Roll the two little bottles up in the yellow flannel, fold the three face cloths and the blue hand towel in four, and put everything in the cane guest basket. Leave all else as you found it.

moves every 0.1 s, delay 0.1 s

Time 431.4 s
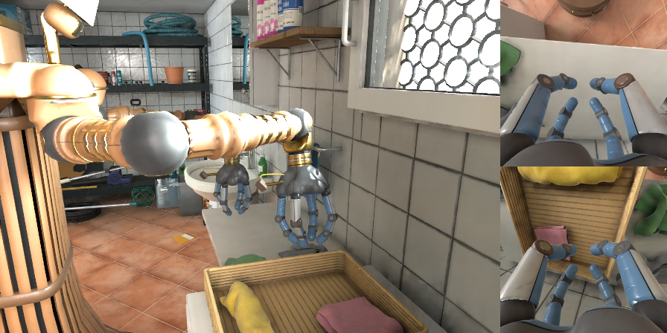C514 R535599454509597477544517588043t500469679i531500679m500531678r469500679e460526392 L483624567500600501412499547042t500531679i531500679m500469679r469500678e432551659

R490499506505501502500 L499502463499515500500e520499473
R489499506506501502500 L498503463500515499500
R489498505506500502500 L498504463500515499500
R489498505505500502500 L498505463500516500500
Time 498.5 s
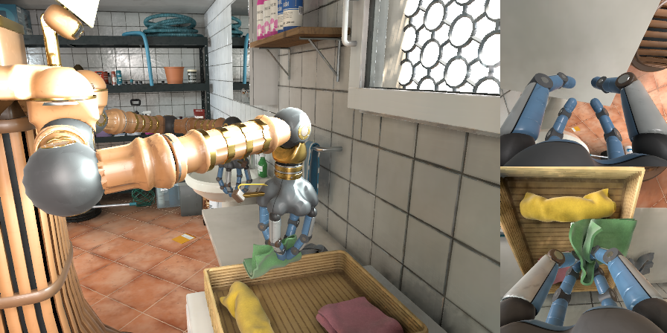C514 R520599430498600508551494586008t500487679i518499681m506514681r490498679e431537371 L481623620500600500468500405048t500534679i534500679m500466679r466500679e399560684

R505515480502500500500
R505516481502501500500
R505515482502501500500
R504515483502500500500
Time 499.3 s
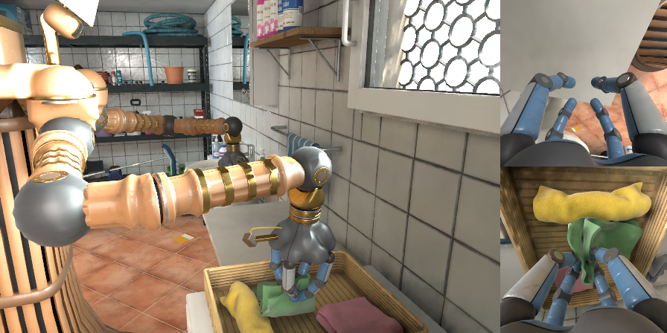C514 R524613415496599513551490585008t500488679i518499681m506515681r490498679e428546370 L481623620500600500468500405048t500534679i534500679m500466679r466500679e399560684

R503514486e501515502
R503512486
R503510485
R504506485498500499500
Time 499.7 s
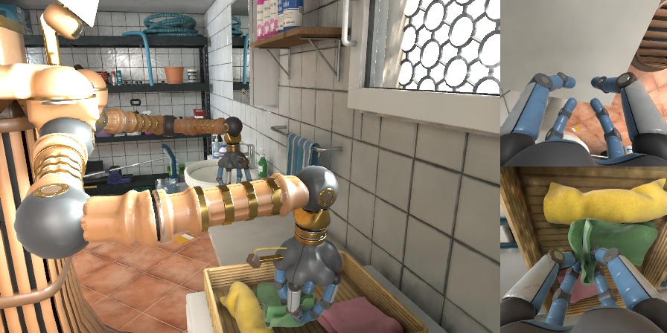C514 R527621407496599513551490585008t500487679i518499681m506515681r490498679e428552370 L481623620500600500468500405048t500534679i534500679m500466679r466500679e399560684

R503504486497500499500
R503502487497500499500
R502501489497500499500
R501500492
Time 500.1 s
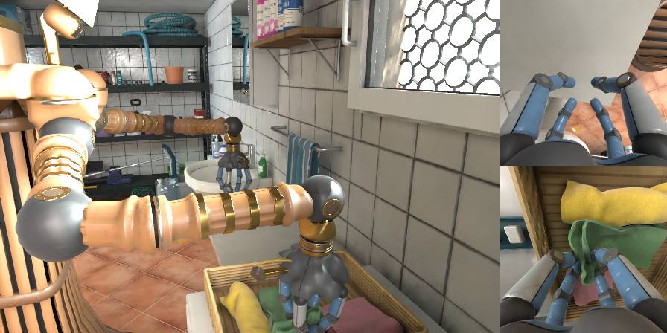C514 R529623401497599510551493586008t500487679i518499681m506515681r490498679e428552371 L481623620500600500468500405048t500534679i534500679m500466679r466500679e399560684

R501499495
R500498498499500499500
hold
hold
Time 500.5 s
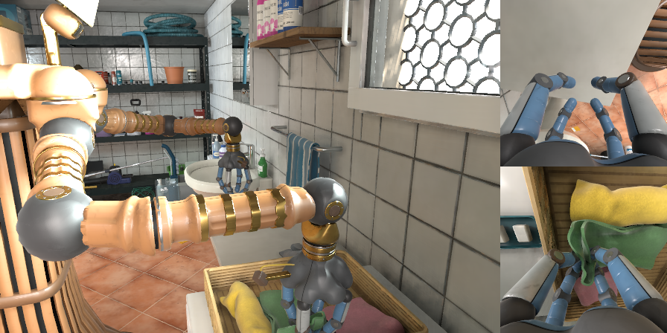C514 R529623399498600509551494586008t500487679i518499681m506515681r490498679e428552371 L482623620500600500468500405048t500534679i534500679m500466679r466500679e399560684

hold
hold
hold
R498498501
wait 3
R500497498
R501495496499500500500
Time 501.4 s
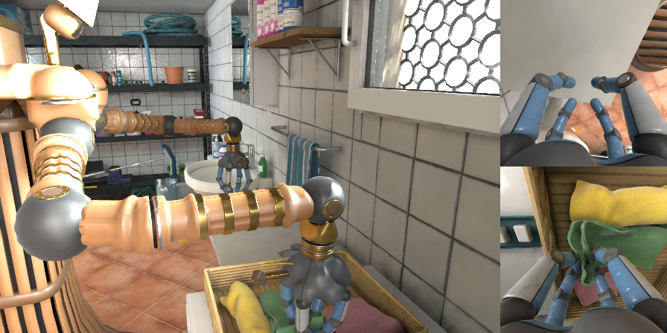C514 R529623399498600508551494586008t500487679i518499681m506515681r490498679e428552370 L481623620500600500468500405048t500534679i534500679m500466679r466500679e399560684

R503492493497500500500
R504490491496500499500
R504488490496500499500e504489501
R504487489496500499500e504487501
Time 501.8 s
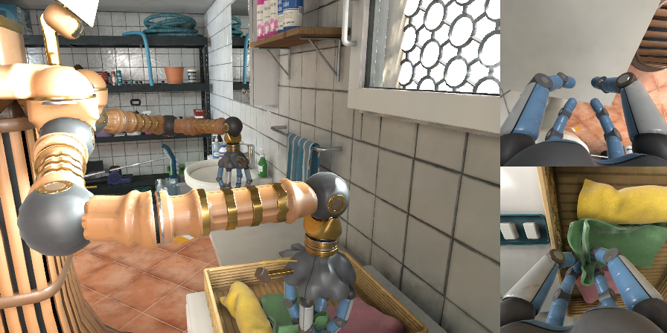C514 R531620395499600504551497586008t500487679i518499681m506514681r490498679e429548371 L482623620500600500468500405048t500534679i534500679m500466679r466500679e399560684

R504485488495500498500
R504484488494500498500
R504483488494501498500
R504482487494501498500
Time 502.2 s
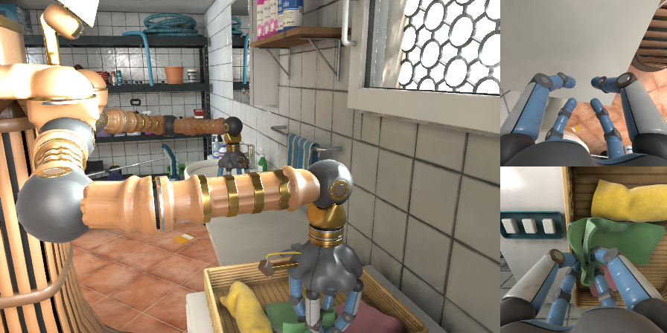C514 R533615390501600498551501586008t500487679i518499681m506514681r490498679e430544370 L481623620500600500468500405048t500534679i534500679m500466679r466500679e399560684

R503483489494500499500
R501487493493500499500
R499492499490500497500
R497496506487500496500e502488501
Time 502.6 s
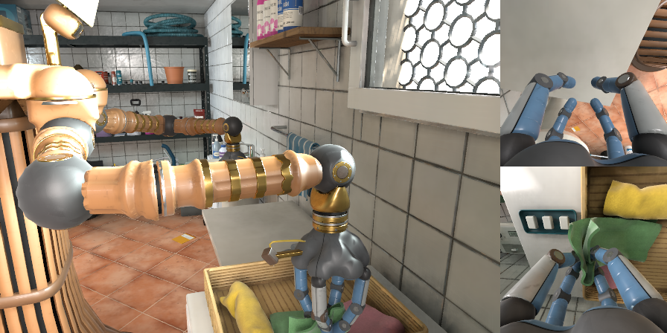C514 R535608384503599489551508585008t500487679i518499681m506514681r490498679e430539371 L481623620500600500468500405048t500534679i534500679m500466679r466500679e399560684

R494498515485500496500e506487503
R492499521484500496500e510488505
R492500522485500496500e511489506
R493500520486500497500
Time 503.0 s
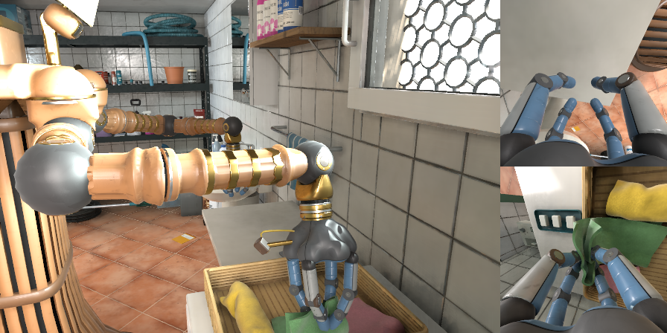C514 R533608390510593465552525581008t500487679i518499681m506514681r490498680e432532372 L481623620500600500468500405048t500534679i534500679m500466679r466500679e399560684

R493502518487500498500
R494504518489500497500
R493507518489500497500
R493508517489500498500
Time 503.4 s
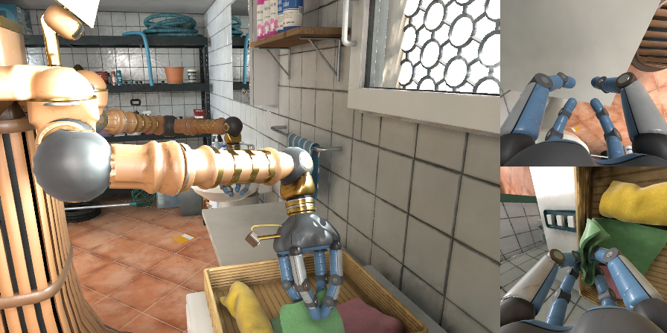C514 R531609397514584448554537576007t500487679i518499681m506514680r490498680e438531375 L482623620500600500468500405048t500534679i534500679m500466679r466500679e399560684

R494508515490500498500
R495508513492500498500
R496506509494501499500
R497504507496501499500
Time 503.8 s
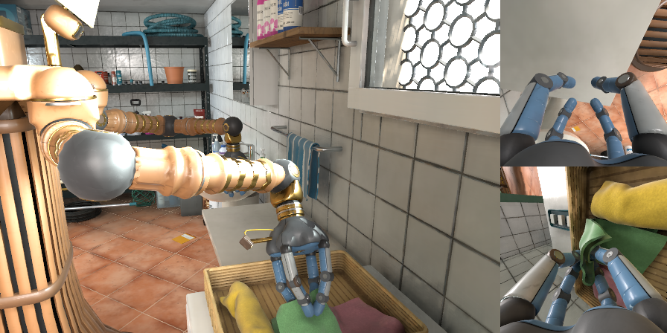C514 R529612403516577438555545570007t500487680i518499681m506514680r490497680e443532378 L482623620500600500468500405048t500534679i534500679m500466679r466500679e399560684

hold
hold
R498499500
hold
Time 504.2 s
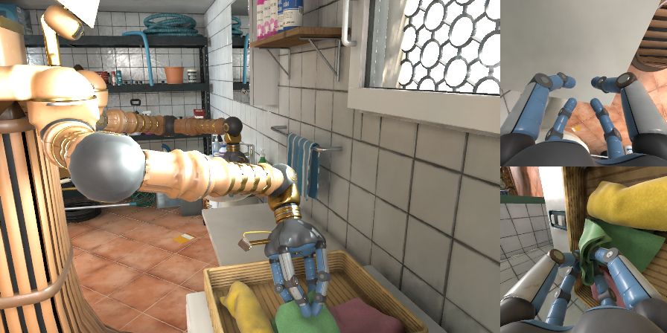C514 R528614404516574435556547568007t500487680i518499681m506514680r489498680e445533379 L481623620500600500468500405048t500534679i534500679m500466679r466500679e399560684

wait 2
R498499503
R498500505499500500500
R497501507e511496508
R496503509498501499500e512490509
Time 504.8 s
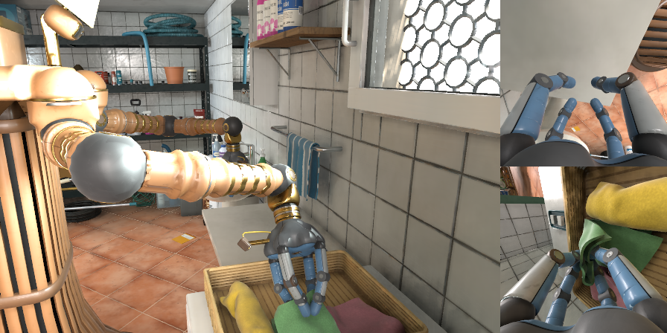C514 R528614405516574435556547568007t500487680i518499681m506514680r489498680e446533379 L481623620500600500468500405048t500534679i534500679m500466679r466500679e399560684

R496503511498501499500e513491510
R495505512498501500500e514495511
R496504511498501500500e514494511
R496505511498501500500e515495512
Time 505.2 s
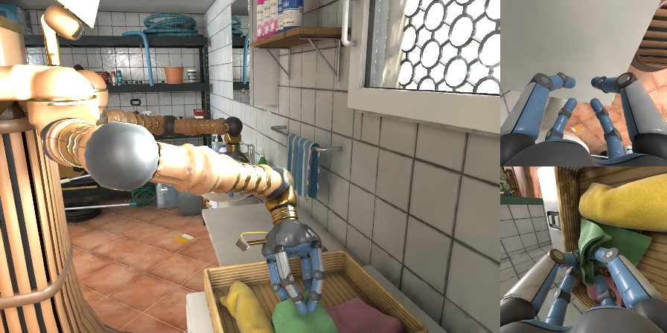C514 R527617410516572432557549566007t500487680i518499681m506514680r489498680e451528384 L482623620500600500468500405048t500534679i534500679m500466679r466500679e399560684

R496505511498501499500e514496511
R495506511498501499500e514497512
R496506510e513500512
R497506510499501500500e511506509
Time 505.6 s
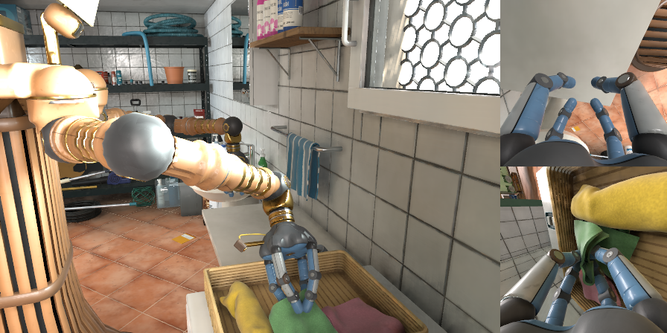C514 R526619414516570430558550564007t500487680i518499681m506513680r489498680e455527388 L481623620500600500468500405048t500534679i534500679m500466679r466500679e399560684

R496506510499501500500
R496507510498501500500
R496508509e513505512
R497508509499501499500e513500513
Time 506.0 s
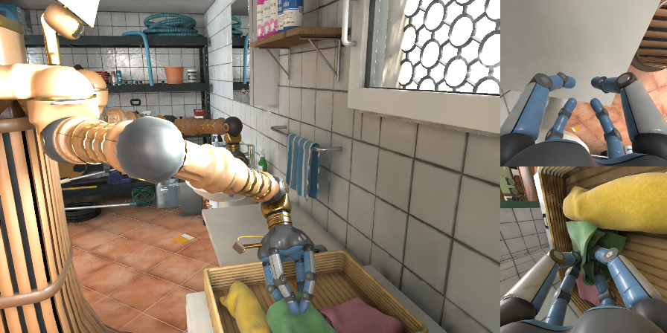C514 R524623418515568429559552562007t500487680i518499681m506513680r489497680e460529392 L481623620500600500468500405048t500534679i534500679m500466679r466500679e399560684

R497506508499501499500e511498511
R497505507e511497512
R498504505
R498502503
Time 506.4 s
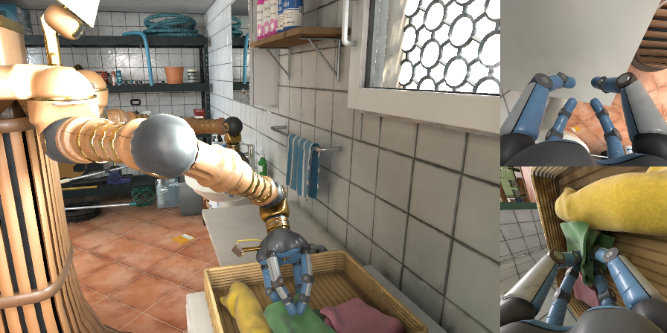C514 R524626421515567428560552561007t500487680i518499681m506513680r489498680e463528395 L482623620500600500468500405048t500534679i534500679m500466679r466500679e399560684

R498500501
hold
R499499501499500500500
R499499501
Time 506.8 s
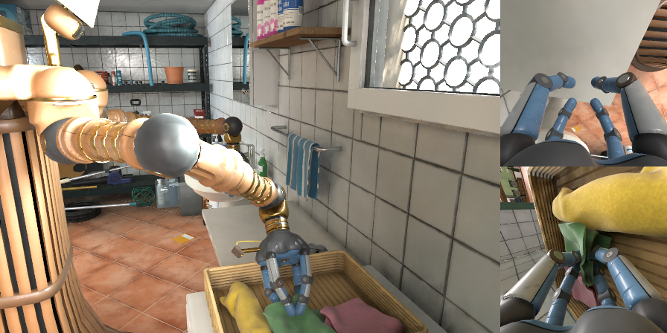C514 R523627422515567427560552561007t500487680i518499681m506513680r489497680e464528396 L481623620500600500468500405048t500534679i534500679m500466679r466500679e399560684

hold
Rm494475485
Rt500508494i483501489m494485490r513503490
Rt500492498i501501495m494504496r494503496
Rt500480502i512501498m495517499r480503500
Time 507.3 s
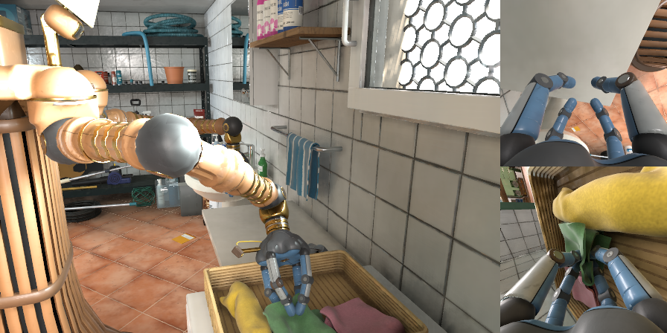C514 R523627422515567427560553560009t500486678i519500680m505514679r487498679e464528396 L481623620500600500468500405048t500534679i534500679m500466679r466500679e399560684

Rt500481501i514501499m495519500r479503500
Rt500487500i514500501m497518501r482501501
Rt500497499i506500501m499507501r493500501
Rt500501500r499500501
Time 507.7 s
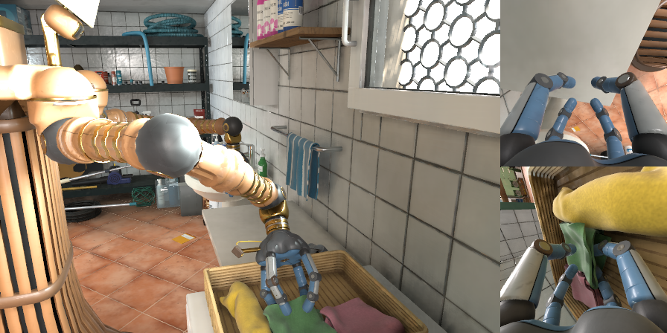C514 R523627422515567427560553560048t500467679i532500678m499533679r467500679e464528396 L481623620500600500468500405048t500534679i534500679m500466679r466500679e399560684

Rm500498500
Rt500501500i499500500
hold
R498499502
R498499503
hold
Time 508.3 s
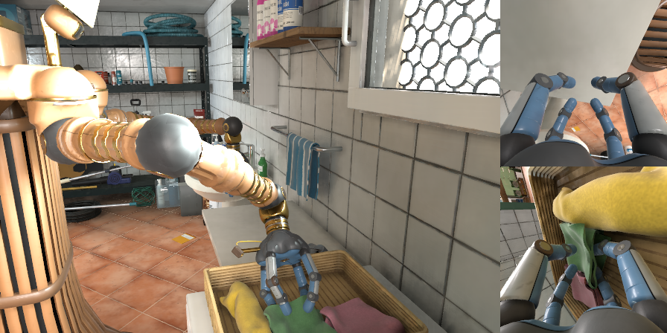C514 R523627422515567427560553560044t500468679i532500679m500532679r468500679e465529396 L481623620500600500468500405048t500534679i534500679m500466679r466500679e399560684

hold
hold
R498498504
R497498509
R496497513
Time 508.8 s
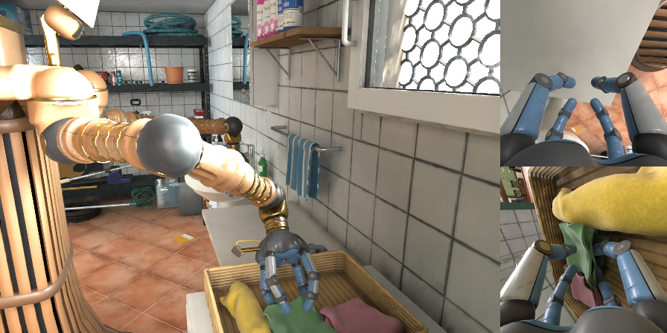C514 R523627423515567427560553560044t500468679i532500679m499532679r468500679e465529396 L481623620500600500468500405048t500534679i534500679m500466679r466500679e399560684

R496496516e511492513
R496494517501500500500e514484519
R496491516e510486514
R495488515503499501500e503490506
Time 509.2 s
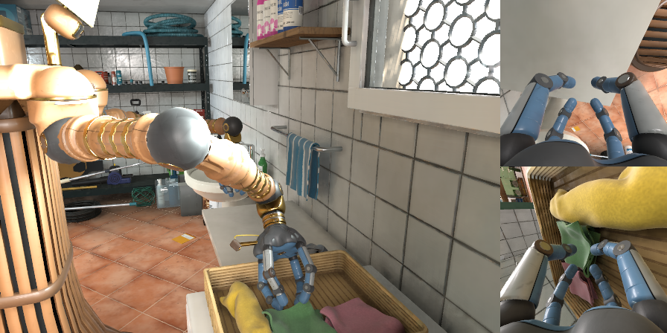C514 R522625430515567427560552561044t500468679i532500679m499532679r468500679e469524402 L482623620500600500468500405048t500534679i534500679m500466679r466500679e399560684

R496485513505498501500
R497482511505498501500
R496480509505498501500
R497479508505498501500
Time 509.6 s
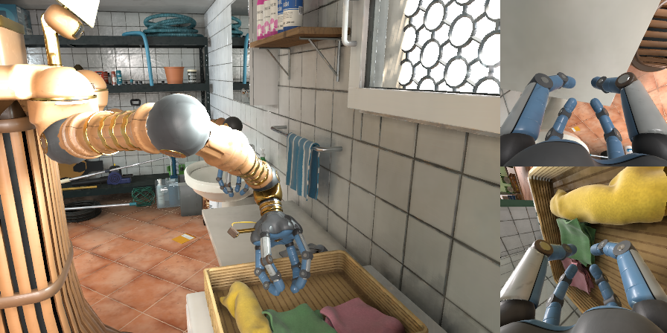C514 R520619436516572432557549566044t500468679i532500679m499532679r468500679e467519400 L481623620500600500468500405048t500534679i534500679m500466679r466500679e399560684

R499479507506498502500
R500480506507499502500
R500480506507500502500
R500480506507500502500e493490496
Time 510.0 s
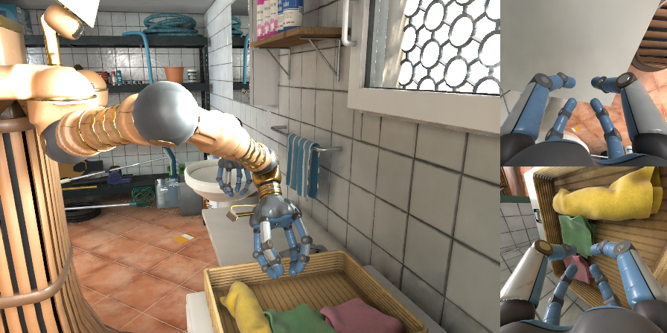C514 R520610439516578440555544571044t500468679i532500679m500532679r468500679e462514397 L481623620500600500468500405048t500534679i534500679m500466679r466500679e399560684

R501479505508500502500e492489496
R502481504507500501500
R502484503506500501500
R501488502504500501500
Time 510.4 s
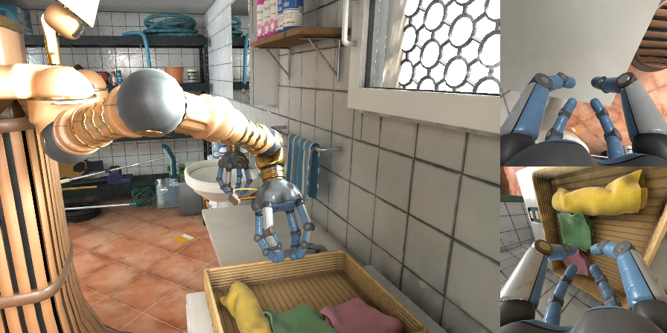C514 R521603441514584448554538575044t500468679i532500679m499532679r468500679e458510394 L481623620500600500468500405048t500534679i534500679m500466679r466500679e399560684

R500492500502501501500
R500496501
R499498501501500500500
hold
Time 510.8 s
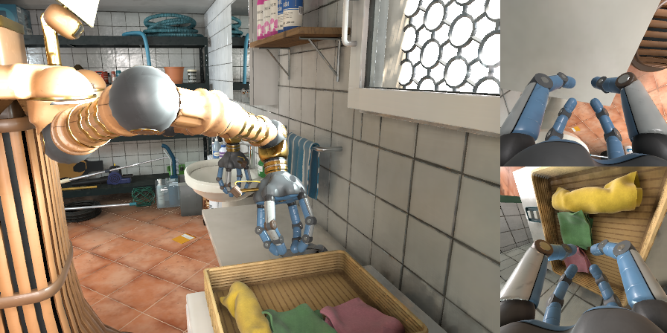C514 R522599442512587451553536577044t500468679i532500679m499532679r468500679e457509393 L481623620500600500468500405048t500534679i534500679m500466679r466500679e399560684

hold
Rt500498500i502500500m501502500r498500500 L500499496500503500500
R499499501501500500500 L503499491500506500500
R499499502m500502500 L506498485500509500500
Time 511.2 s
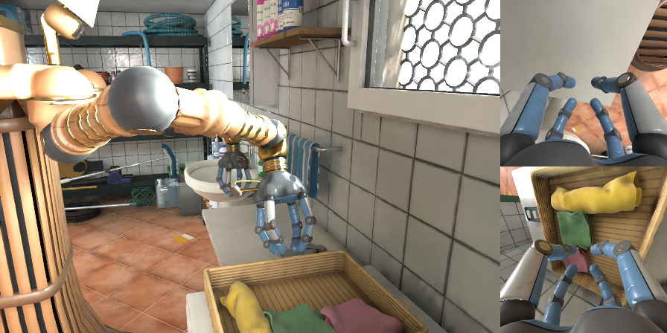C514 R522599442512587452553535577046t500467679i532500679m500532679r467500679e456510392 L482623618500600500465500406048t500534679i534500679m500466679r466500679e401560683

R499498503502500500500 L508498480500513500500
R499498504503500501500 L510498476500515500500e522495487
R499498504503500501500 L510498474500516499500e523494486
R498498504503500501500 L511499474500517499500
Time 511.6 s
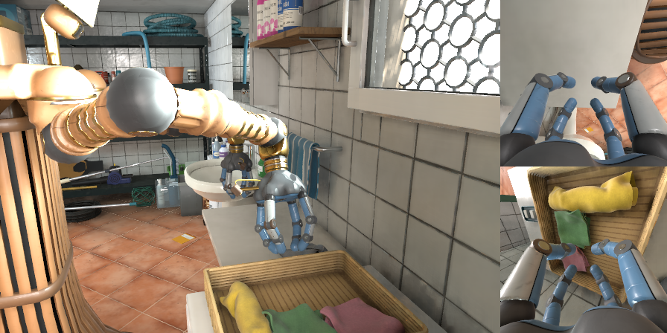C514 R522599444511589455553533578048t500466679i534500679m500534679r466500679e456510392 L486622609500600500447500415048t500534679i534500679m500466679r466500679e410558678

R498498504503500501500 L511499474500517500500
R499497504503500500500 L511498473500517500500
R498498504503500500500 L512498473500517500500
R498498505503500501500 L512499473499517499500e522495481
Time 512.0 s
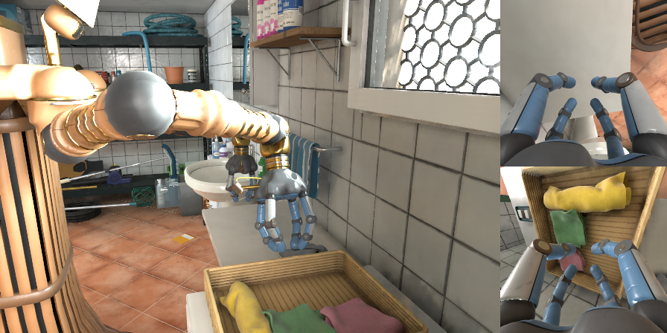C514 R522599445511591459553530580048t500466679i534500679m500534679r466500679e455511391 L492622597499600501427500432048t500534679i534500679m500466679r466500679e420557670

R498498505503500501500 L512499473499517499500
R498498505503500500500 L512499473500517500500
R498499505503500500500 L512499472500517500500
R499499505503500501500 L512499472499517499500
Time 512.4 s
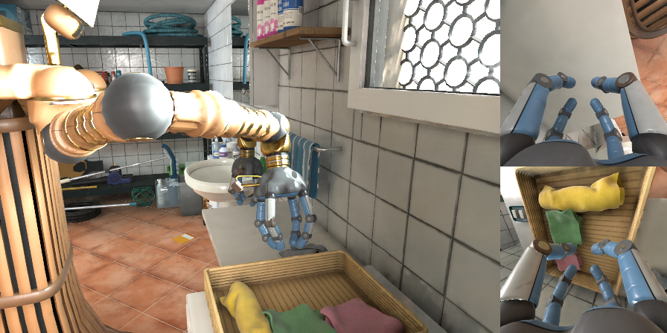C514 R521599447510593463553526581048t500466679i534500679m500534679r466500679e454512390 L498622585499600501411499454048t500534679i534500679m500466679r466500679e430555661

R499498506503500501500 L513500472499517499500e520498476
R499498506504500501500 L513500472500517499500e521495474
R498499505504500501500 L513499472500517499500e519496475
R498499504504500501500 L514500471500517499500e518498474
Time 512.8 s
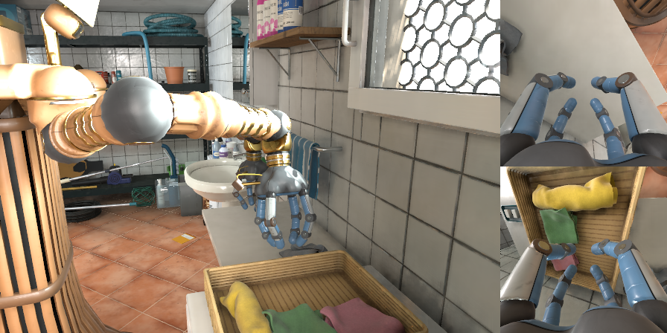C514 R522598449508594468552524582048t500466679i534500679m500534679r466500679e454513389 L503622573499600500403499475048t500534679i534500679m500466679r466500679e436554653

R498498504505500501500 L515500470500517499500e519499470
R499498504506500501500 L515501470500517500500e518499469
R499499505505500501500 L515503470499517500500e516499470
R498499506505500501500 L515504470499516499500
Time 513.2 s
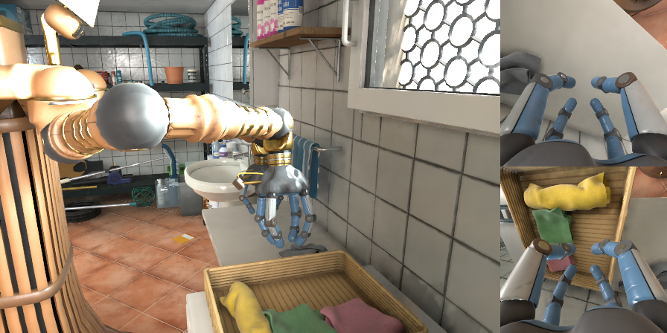C514 R521599451506597476552518584048t500466679i534500679m500534679r466500679e453516387 L511623558499600501400499505048t500534679i534500679m500466679r466500679e446552637

R498498506505500501500 L515504470500516499500
R498499505505500501500 L514504470500517499500
R499499506505500501500 L514505471500517499500
R499499507505500501500 L515506472500517499500e511498466
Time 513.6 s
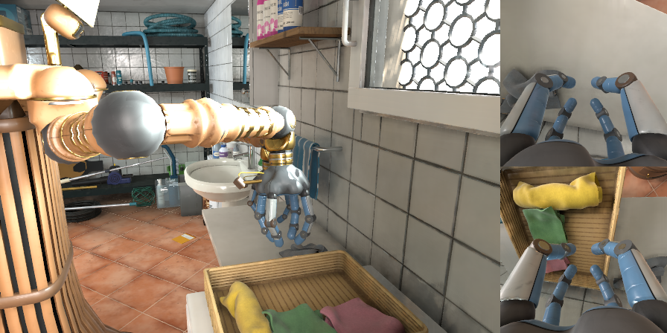C514 R521599454505598483551512585048t500466679i534500679m500534679r466500679e452519386 L519625545499600500405499531048t500534679i534500679m500466679r466500679e452553623

R499498507505500501500e501504500 L515507472499516499500
R498498509506500502500 L514510473499512499500
R498498510507500502500 L512514476500507499500
R498499511507500501500 L510517479500503499500
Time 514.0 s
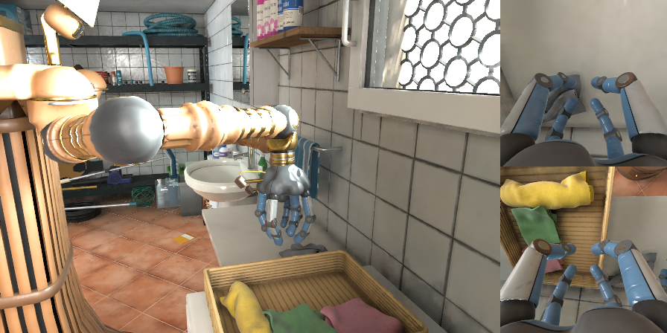C514 R521598457502599490551507586048t500466679i534500679m500534679r466500679e451520385 L525629534499600500413499549048t500534679i534500679m500466679r466500679e455553611

R498500510506500501500 L508518483
R498499508504500501500 L505515489
R498498506503500501500 L503511494
R498499504 L501505497
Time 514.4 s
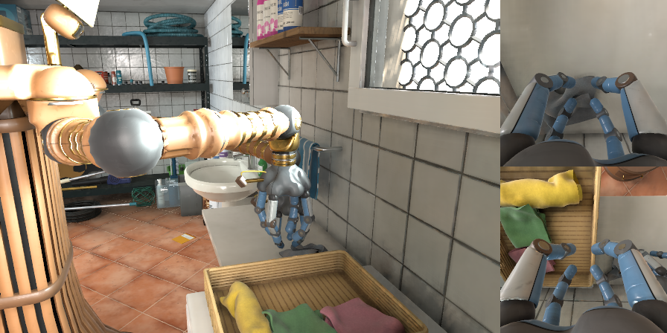C514 R521599461500600499551501586048t500466679i534500679m500534679r466500679e451525384 L529637526499600500414499552048t500534679i534500679m500466679r466500679e456557599

hold
R499499501
hold
hold
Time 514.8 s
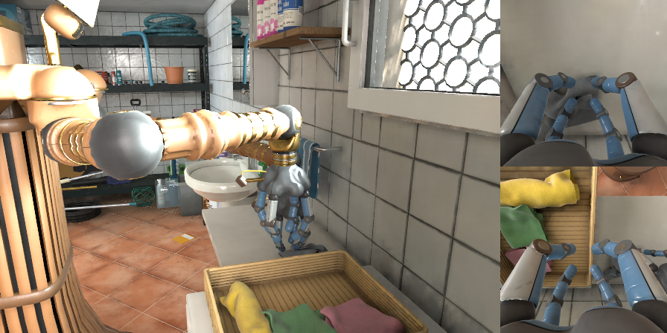C514 R521599462500600500551500586048t500466679i534500679m500534679r466500679e451525384 L530638525500600500414499551048t500534679i534500679m500466679r466500679e456558599

hold
hold
L498498502
hold
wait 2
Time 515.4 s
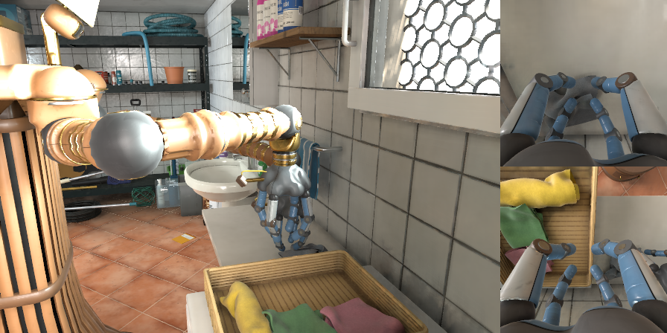C514 R521599462500600500551500586048t500466679i534500679m500534679r466500679e451525384 L530638525500600500414500551048t500534679i534500679m500466679r466500679e456558600

L498500499500498500500
L497502498500496500500
L495504497500493499500
L494504496500491499500e500502496
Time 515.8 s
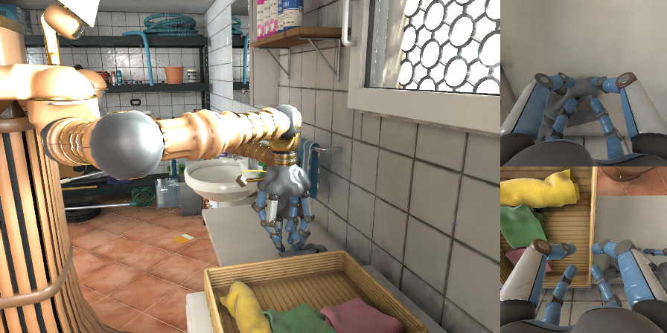C514 R521599462500600500551500586048t500466679i534500679m500534679r466500679e451525384 L529639525500600500412500548048t500534679i534500679m500466679r466500679e456558599

L494505496500490500500e500502494
L495506496500489500500e500505492
L496508496500488500500e499505493
L496508497500488500500
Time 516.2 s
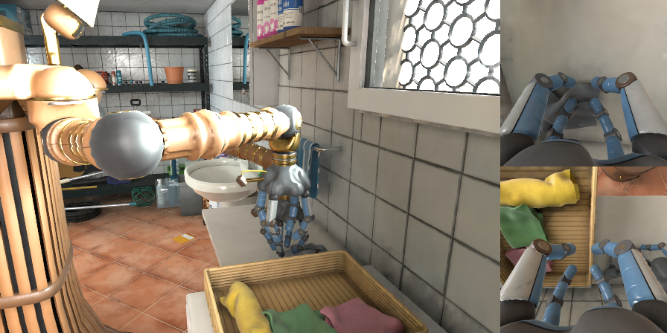C514 R521599462500600500551500586048t500466679i534500679m500534679r466500679e451525384 L527642522500600500405500530048t500534679i534500679m500466679r466500679e456559598

L497508499500491500500
L498507500499495500500
L499506500
L499506501
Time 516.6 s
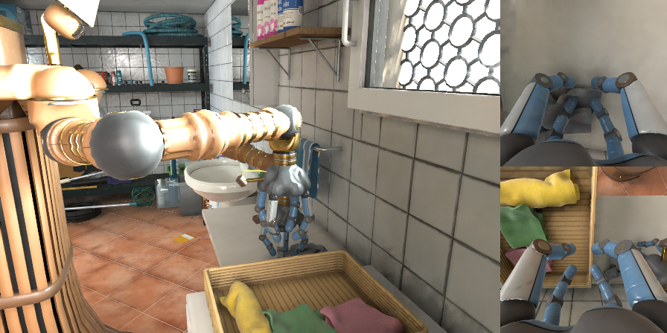C514 R521599462500600500551500586048t500466679i534500679m500534679r466500679e451525384 L527646522500600500402500521048t500534679i534500679m500466679r466500679e456561598

L498504501
L498503501
hold
L498502500500500500500m499499500
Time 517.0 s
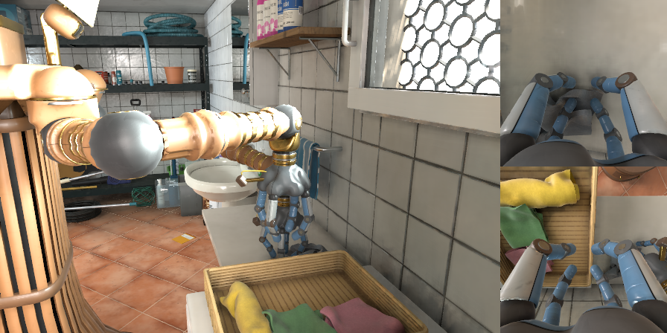C514 R521599462500600500551500586048t500466679i534500679m500534679r466500679e451525384 L527647522500600500402500521047t500534679i534500679m501467679r467500679e455562598

hold
Lr499501500
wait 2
L495501500m499498501
R499499501 L491501500500501500500
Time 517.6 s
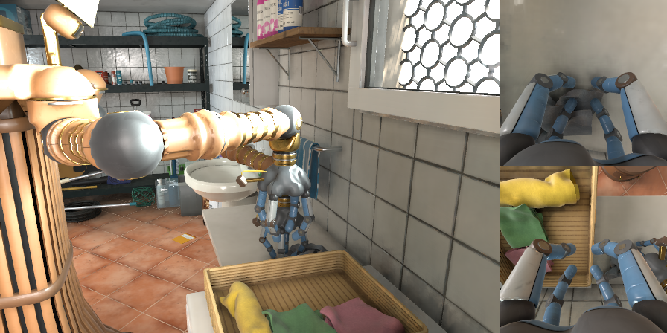C514 R521599462500600500551500586048t500466679i534500679m500534679r466500679e451525384 L527647522500600500402500521047t500534679i534500679m500467678r466500678e455563598

R500499502 L487502500500502500500
R500499502 L484502500500502501500r499500501
R501499502 L482501501500503501500
R501499503 L481501502500503501500
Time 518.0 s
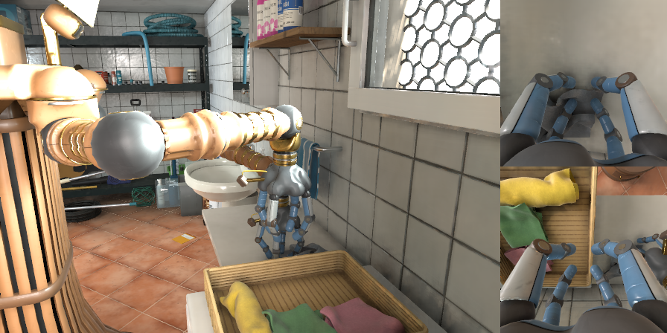C514 R521599463500600500551500586048t500466679i534500679m500534679r466500679e452525385 L522647521501600500403501524049t500534679i534500679m499466679r466500678e455563602

R501500504 L481502503500503501500m501500501e498502509
R501500504 L481502504500503501500e498501509
R502499504 L482502504500504501500r499501501e498502508
R502499504 L483502505500505502500
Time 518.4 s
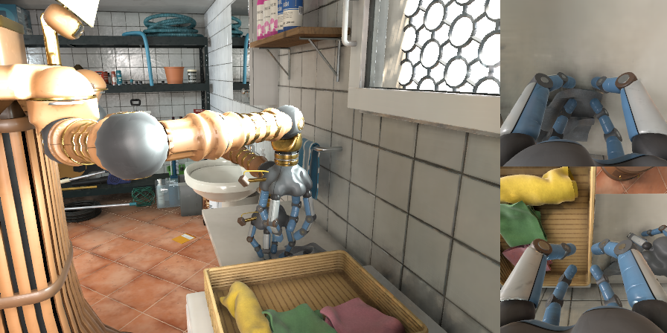C514 R522599464500600500551500586048t500466679i534500679m500534679r466500679e453525386 L515647522501600501404501529049t500534679i534500679m499465679r466499679e454563608

R502500505 L483502507500506502500m501501500
R502500505 L483502508500507501500r499502501
R502500505 L484502509500507501500m501501500
R501501506 L484502510500507501500
